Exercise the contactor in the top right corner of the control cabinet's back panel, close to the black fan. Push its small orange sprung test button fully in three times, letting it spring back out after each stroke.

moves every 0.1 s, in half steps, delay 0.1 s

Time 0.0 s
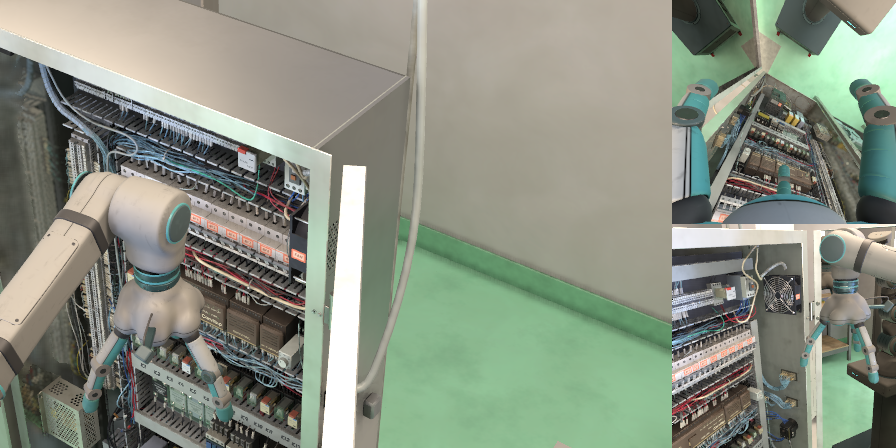C536 R450772531500600500416500554184t500394679i591553679m409553679e392743451

hold
Rt500509504i496498502m504498502
Rt500545512i479490509m521488509
Rt500584508i454478512m544474512
Rt500611486i441471509m556467509
Rt500594470i448474502m550470502
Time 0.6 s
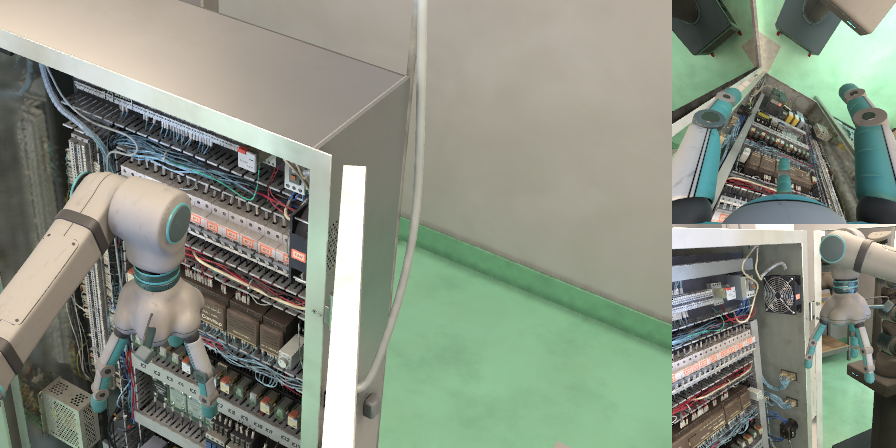C536 R450772531500600500416500554133t500439691i572544687m427542687e392743451

Rt500553474m530482499
Rt500519487i491496499m508495499
Rt500505496i498499499m502499499
Rt500493505i495495490m505497490
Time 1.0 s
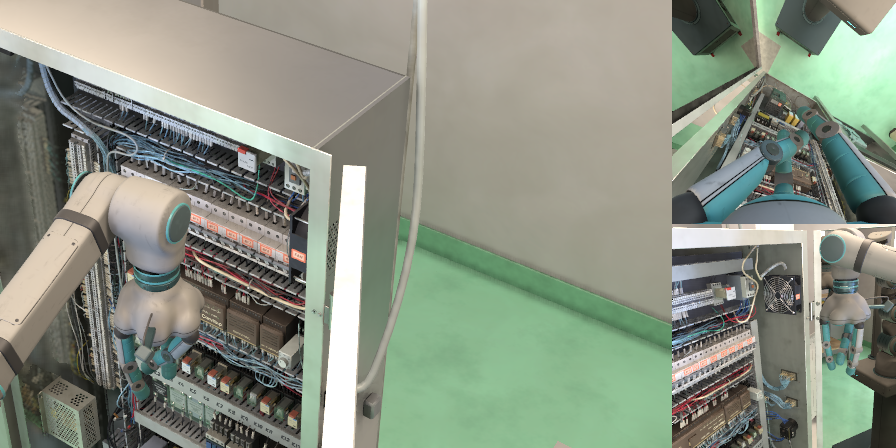C536 R450772531500600500416500554041t500530663i524520690m473515690e392743451

Rt500484510i495493468m511494468
Rt500474515i500495450m502499450
Rt500482509i508501455m494504457
Ri507504473m492507472
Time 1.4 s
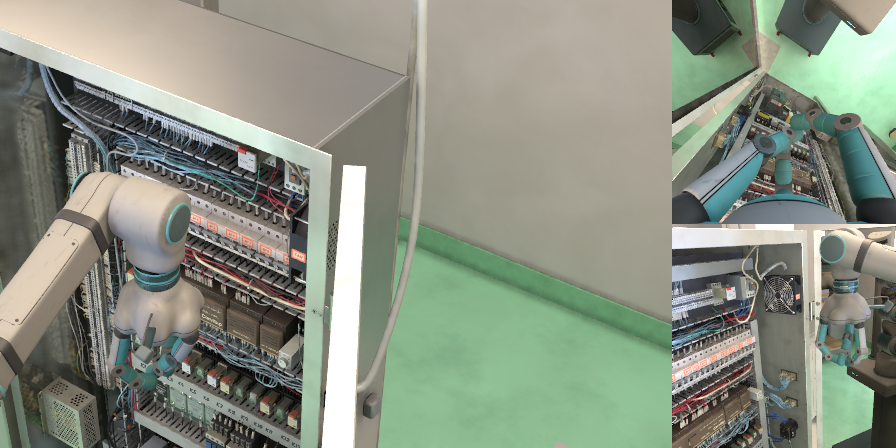C536 R450772531500600500416500554018t500518670i517510661m484507661e392743451

Rt500492503i504502490
Rt500494502i503502497m497502496
hold
R500494504506502496500i502501499
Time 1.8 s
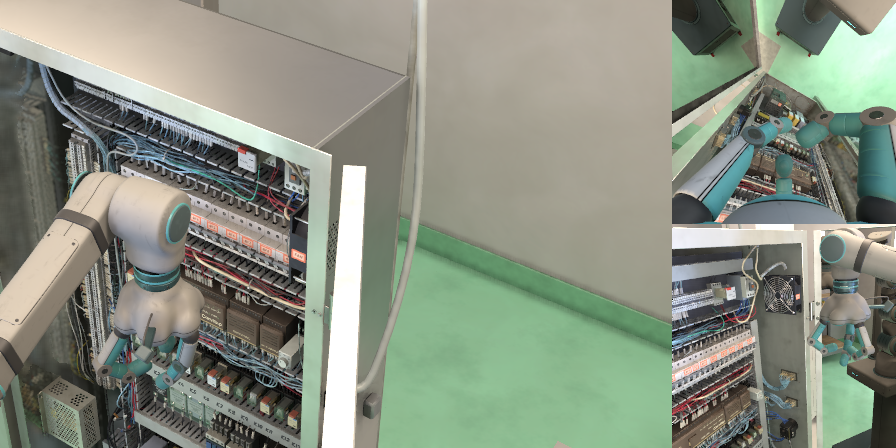C536 R450772531500600500416500554018t500501678i524514633m476514633e392743451

R502486510514504488500
R504476516520504481500
R505470522523504477500
R503464526527506475500
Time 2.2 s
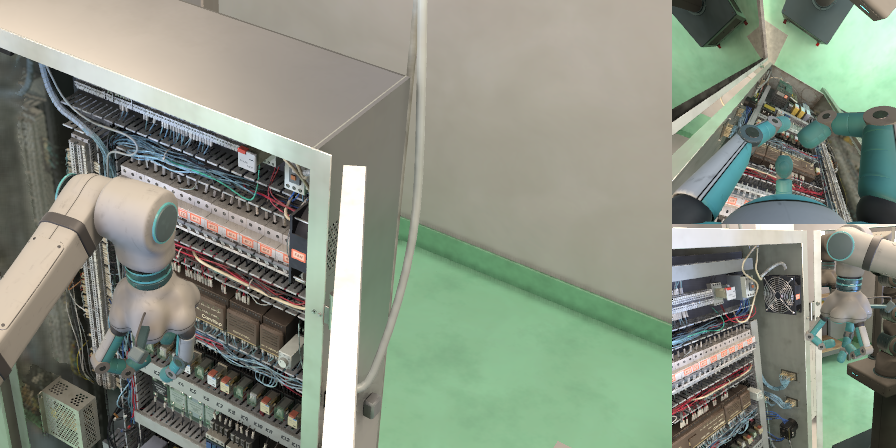C536 R451769533508599509417502556018t500500679i525515632m476514632e390743447

R503460528527506475500
R503458528527506475500
R501458530527506475500
R501458530529506475500
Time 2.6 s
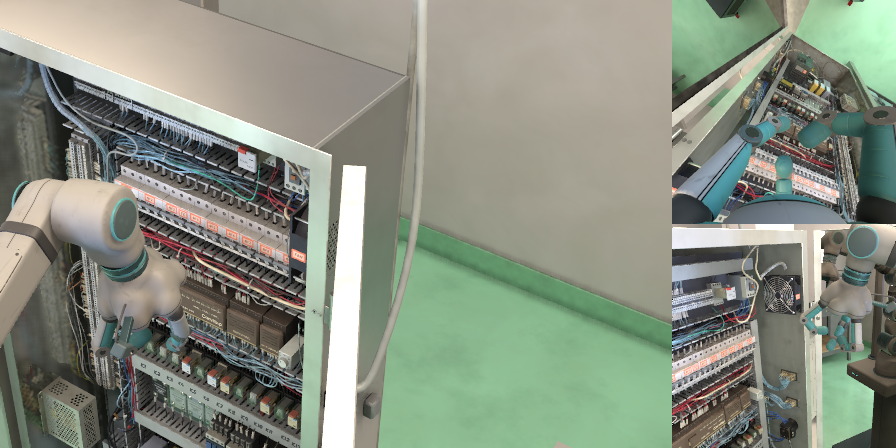C536 R452760540527592527421506561019t500500679i525515632m476514632e386742438

R501460530529506473500
R501458528527506473500
R503460528527506475500
R505462530529506475500
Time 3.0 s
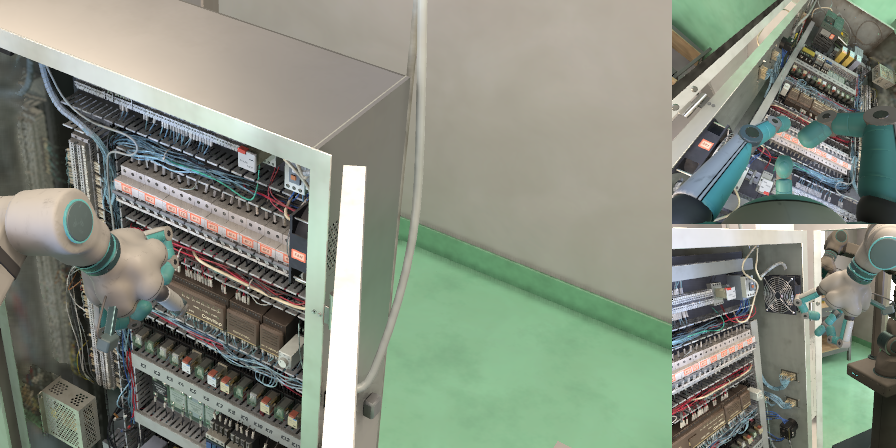C536 R453750547545578543425508566019t500500679i525515632m476514632e384743428

R505462530529506475500
R505462532527506475500
R507462532527506473500
R511466534527506473500
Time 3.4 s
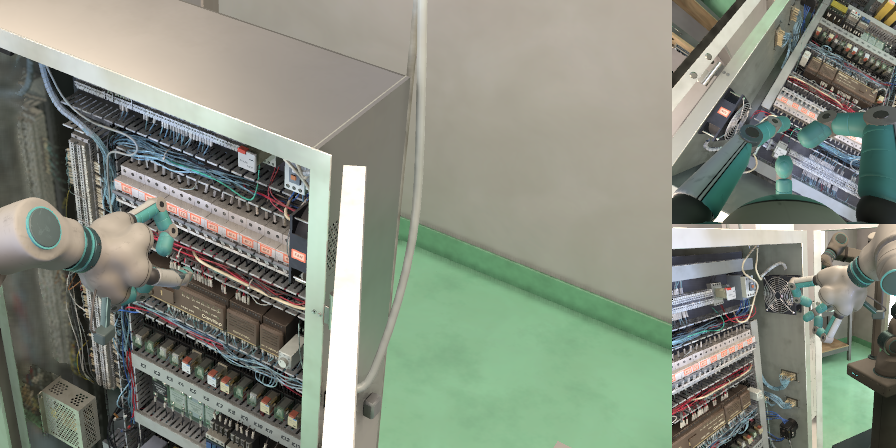C536 R455740556562555556430507571019t500500679i525515632m476514632e384745421

R513468534529506475500
R517470536529506475500
R521472537527506473500
R523478535527506473500
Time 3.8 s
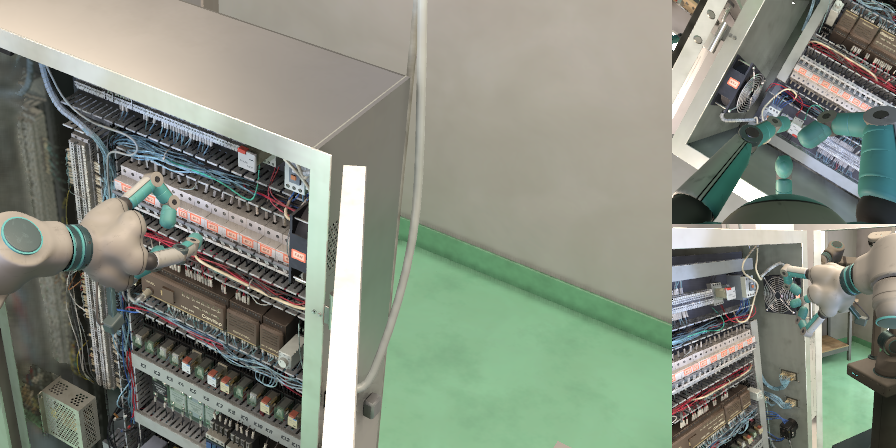C536 R458733562572533561435505576019t500500679i525515632m476514632e384745420

R525482531529506473500
R523488525525506477500
R519494520520504483500
R512494512512502490500
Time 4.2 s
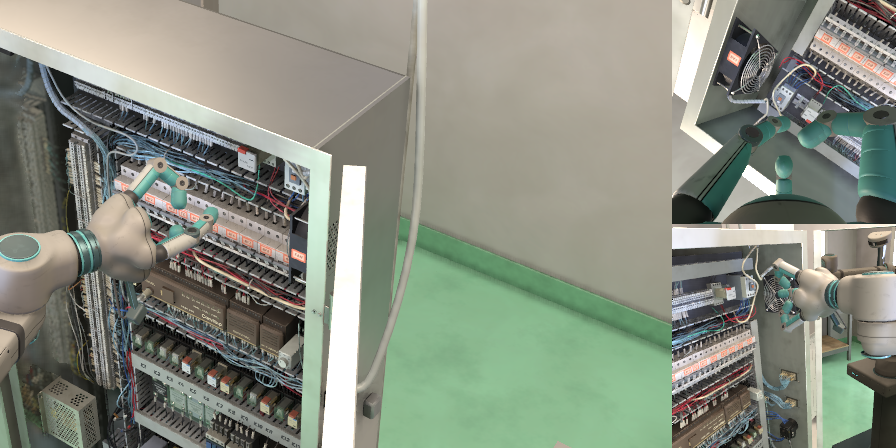C536 R463727570579505561439501579019t500500679i525515632m476514632e383746424

R508498506
R506498502502500498500
hold
hold
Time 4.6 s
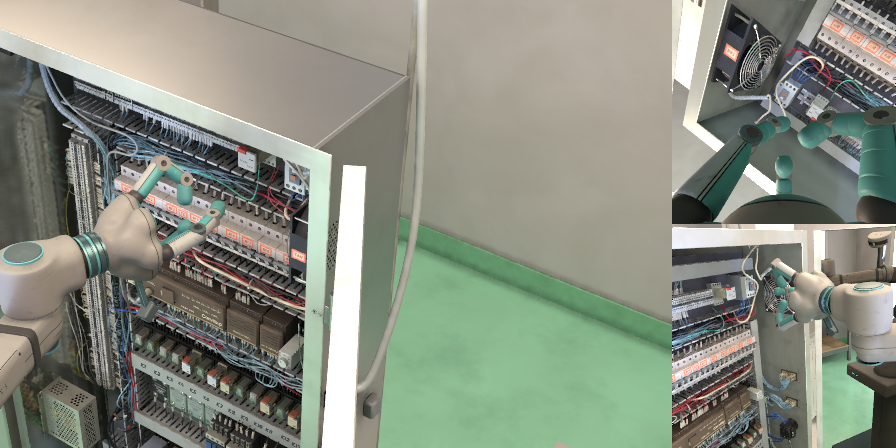C536 R465727572580500560440500580019t500500679i525515632m476514632e383746425

R502498500
R518498510
R538498519
R555500531
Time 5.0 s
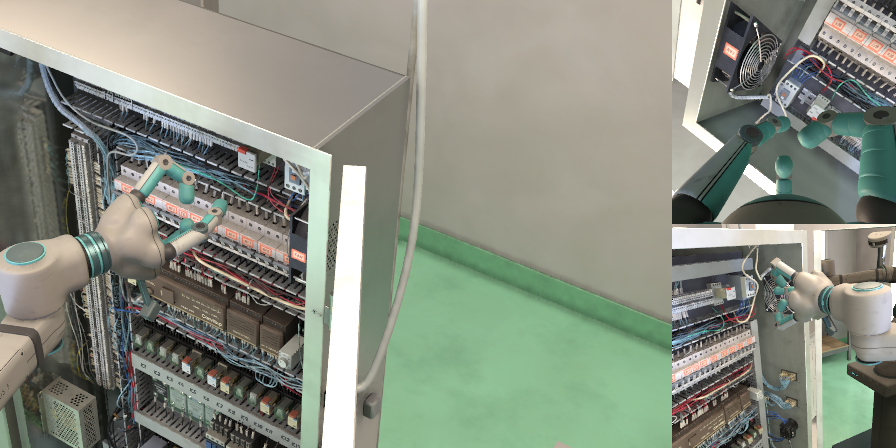C536 R468726573580500560440500580019t500500679i525515632m476514632e383745428

R565498538
R567500546
R561498546
R547498541
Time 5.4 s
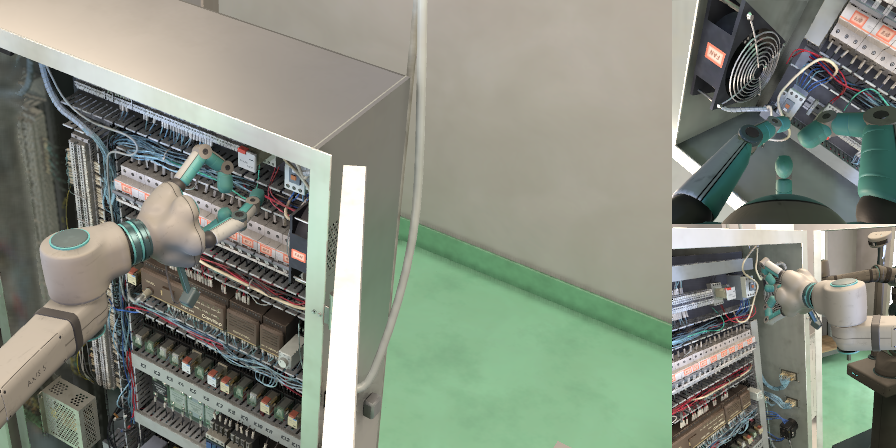C536 R480726581580500560440500580019t500500679i525515632m476514632e386745438

R531498533
R519498526
R513498520
R508498516
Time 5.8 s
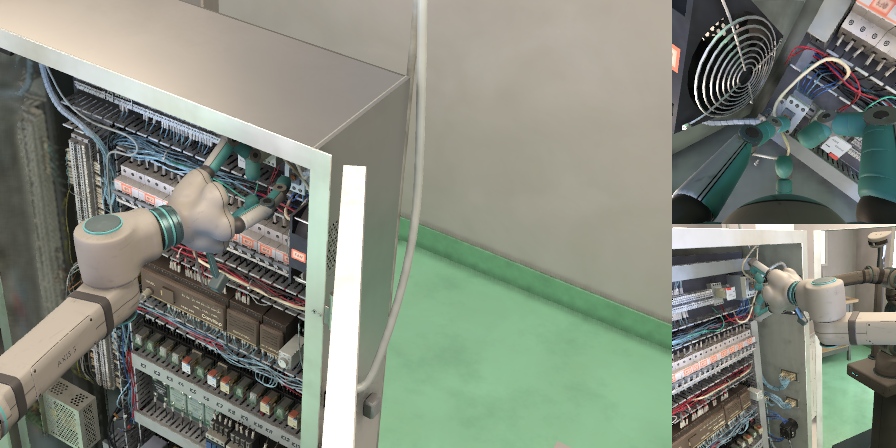C536 R488726588580500560440500580019t500500679i525515632m476514632e390745447

R508500514
R506500510
R506500512t500499501
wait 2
R500500502t500499502
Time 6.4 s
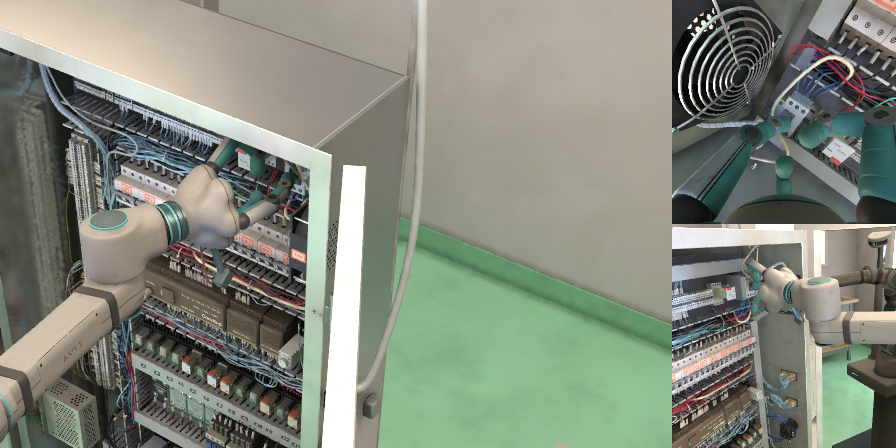C536 R489726590580500560440500580019t500501678i525515632m476514632e391745449

R494500494t500498502
R492500486
R492500486t500499500
R498500498
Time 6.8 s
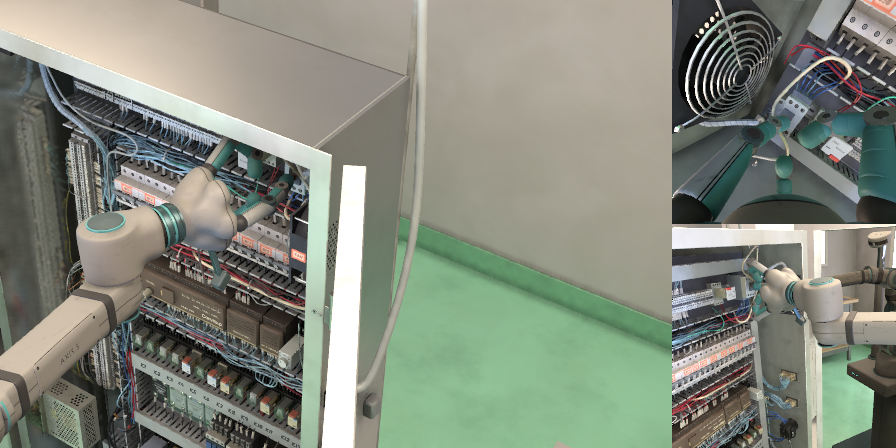C536 R488726588580500560440500580019t500499680i525515632m476514632e390745447

R506500510t500501499
R510498514
R508500514
R506500510
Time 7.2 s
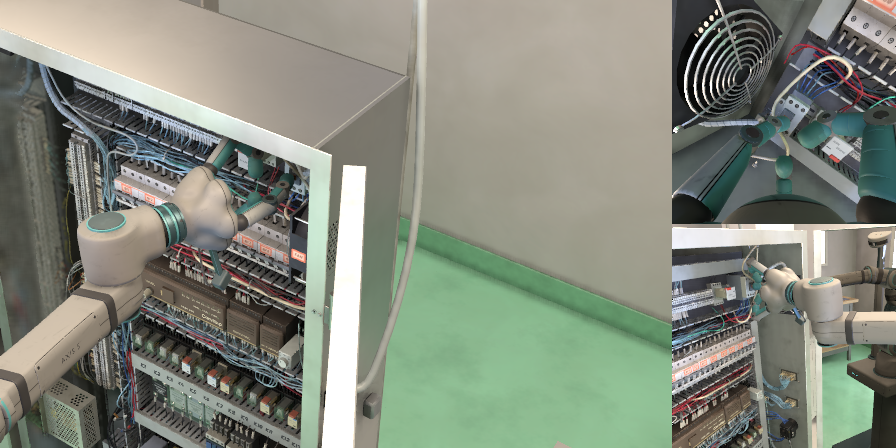C536 R489726590580500560440500580019t500500679i525515632m476514632e391745449

R504500510
hold
hold
R500500502
R494500492
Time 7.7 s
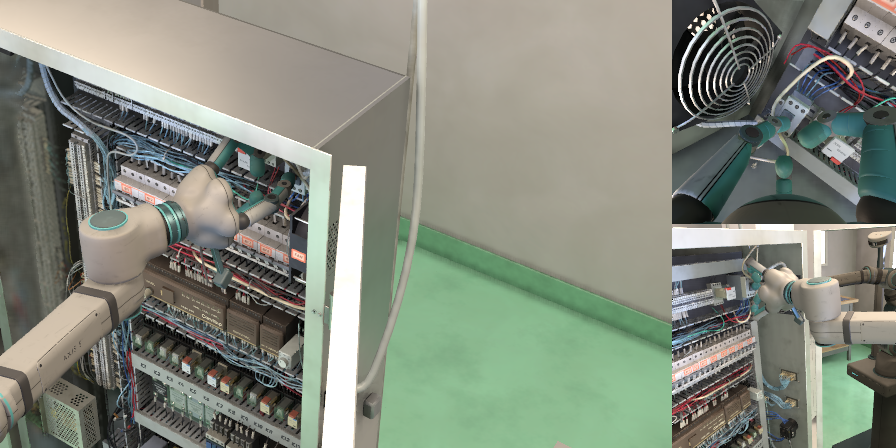C536 R489726590580500560440500580019t500500679i525515632m476514632e391745449

R492500486
R492500486
R500500498
R506500512
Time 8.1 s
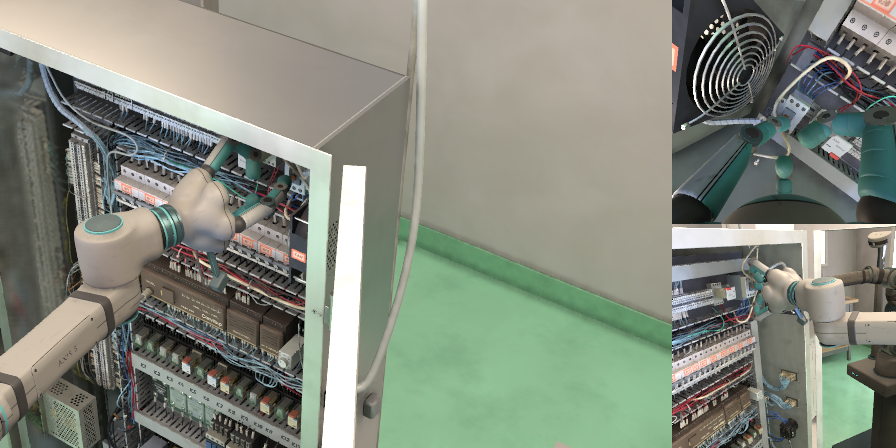C536 R488726588580500560440500580019t500500679i525515632m476514632e390745447

R508500516
R508500514
R506498510
hold
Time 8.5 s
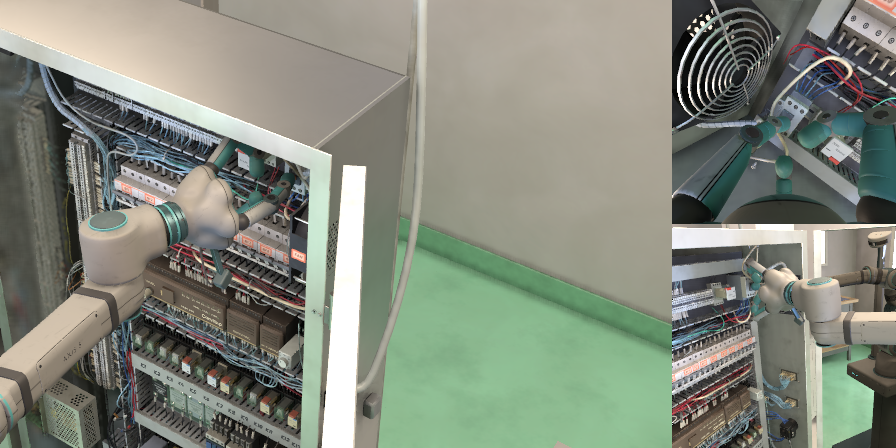C536 R489726590580500560440500580019t500501678i525515632m476514632e391745449

R504498510
Rt500499501
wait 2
R498498498
R490498484
R475500467
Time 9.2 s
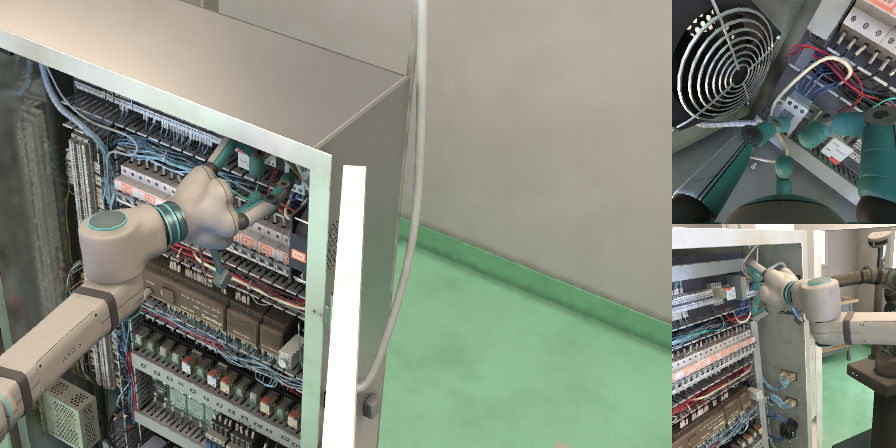C536 R489726590580500560440500580019t500500679i525515632m476514632e391745449

R461502453
R447504445
R435508444
R429510444
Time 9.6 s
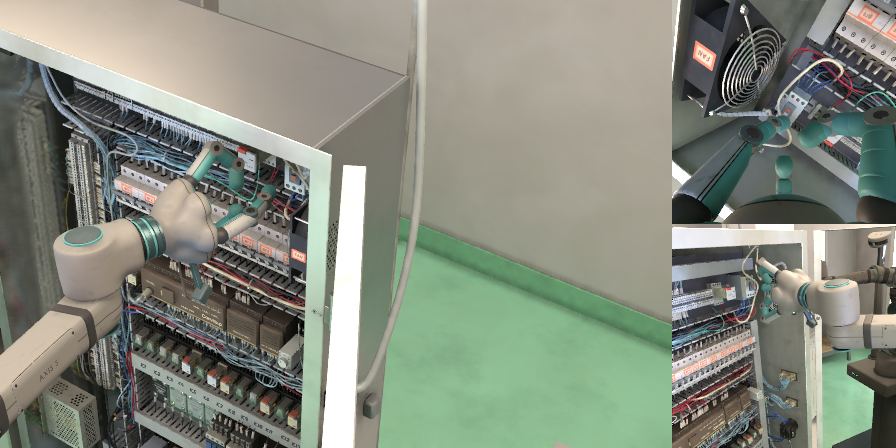C536 R480727580580500561439500580019t500500679i525515632m476514632e386745438

R425512448
R423512452
R425512454
R437512462
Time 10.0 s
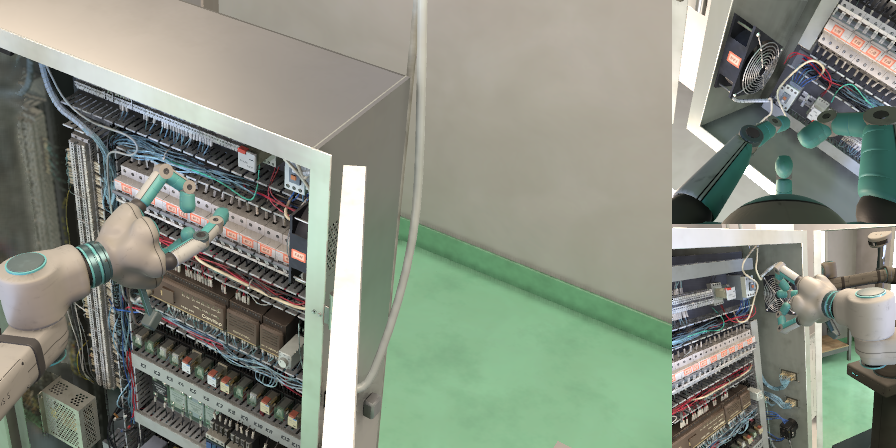C536 R464729569579499561439500579019t500500679i525515632m476514632e382747422

R451508473
R472504487
hold
hold
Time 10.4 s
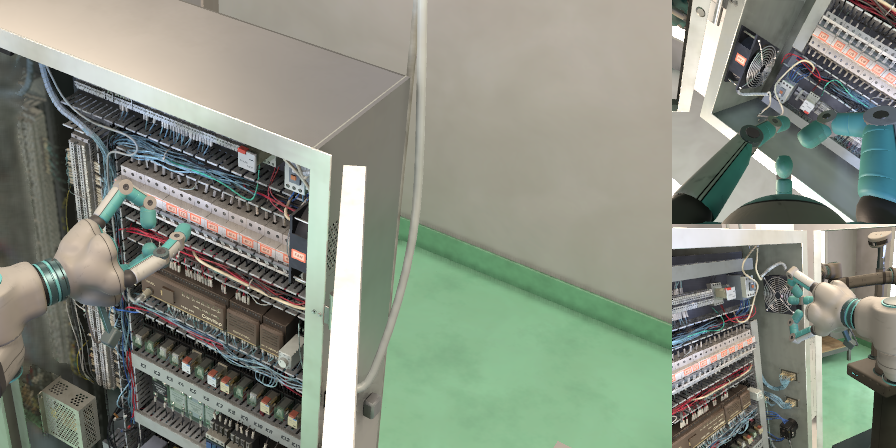C536 R453731562580500561439500580019t500500679i525515632m476514632e383749413

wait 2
Ri500500501
Rt500485506i504502514m496502514
Rt500458511i521512538m478513538
Rt500424507i549528545m451529545
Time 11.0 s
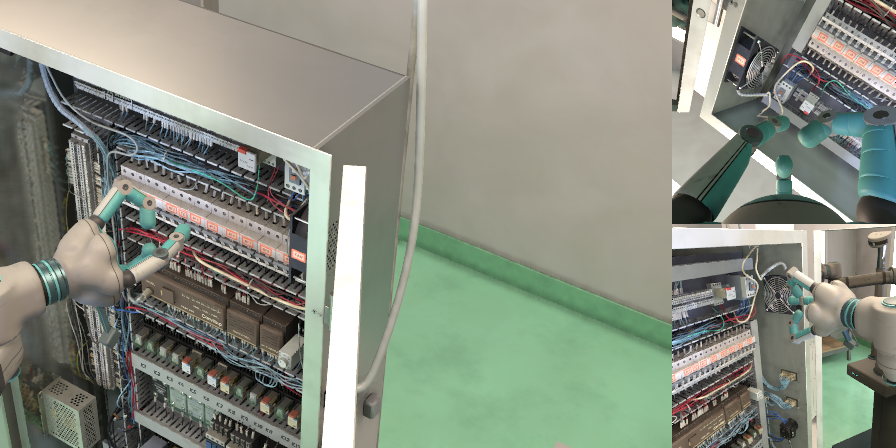C536 R453731563580500560440500580022t500496681i526515636m475514636e383749414

Rt500421497i559534530m441534530
Rt500438489i542524510m458524510
Rt500467490i520511499m480512499
Ri508505498m492505498
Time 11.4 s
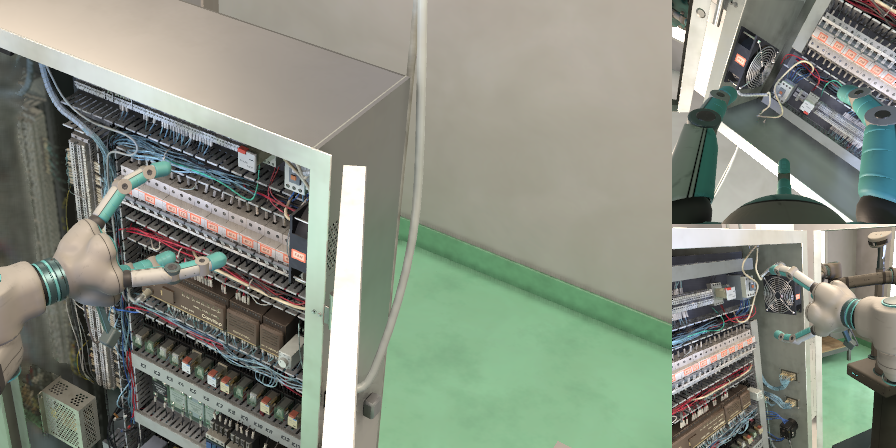C536 R453731563580500560440500580178t500402682i586550680m414550680e383749414

hold
Rt500498499
Rt500499500
Rm499500500
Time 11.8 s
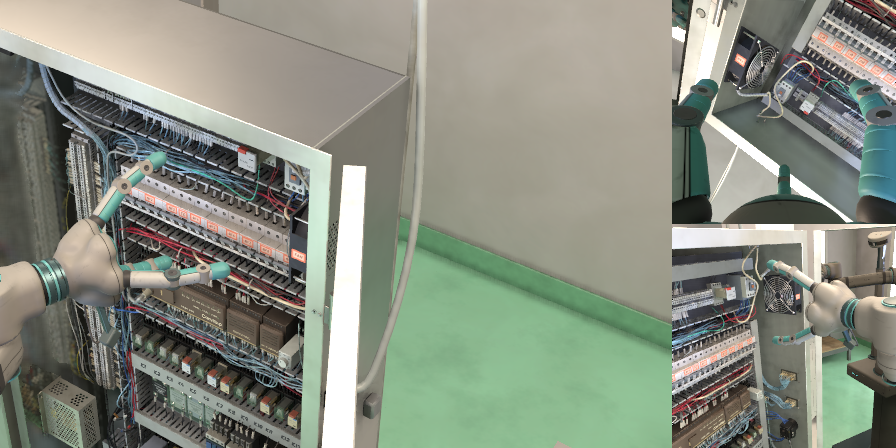C536 R453731563580500560440500580184t500394679i591553679m409553679e383749414

Rt500501500
hold
hold
hold
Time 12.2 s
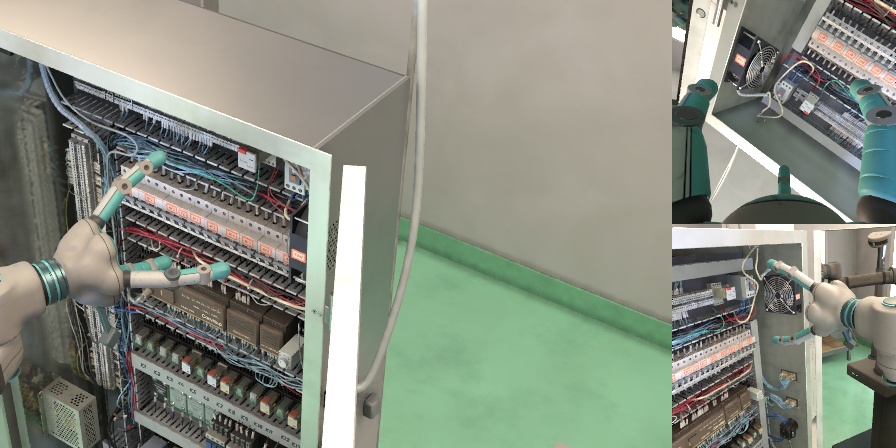C536 R453731563580500560440500580184t500394679i591553679m408553679e383749414

hold
hold
hold
hold
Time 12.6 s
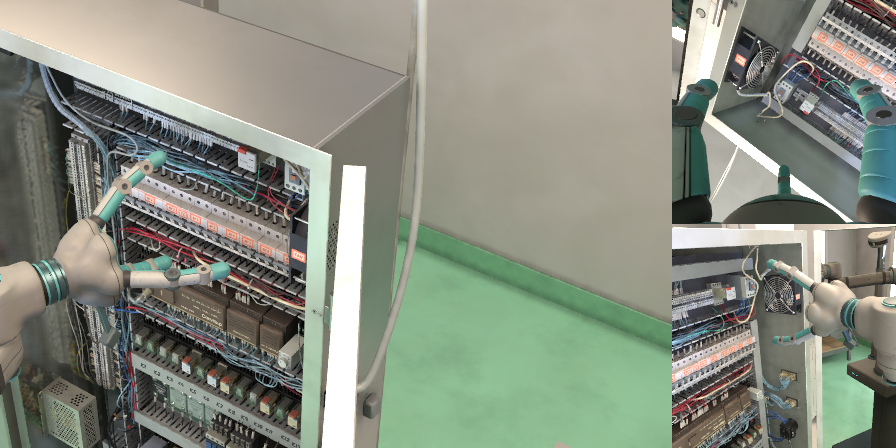C536 R453731563580500560440500580184t500394679i591553679m408553679e383749414

done
